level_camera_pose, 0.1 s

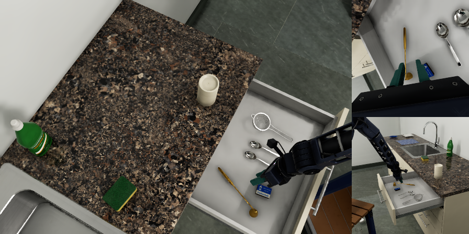R 274 1139 236, -48 87 -9, 64 42 64, 30. Camera 1234, 0 93 38, 100 0 0
R568785309452587491564542564030

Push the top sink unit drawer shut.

R584779307444583494551539577030
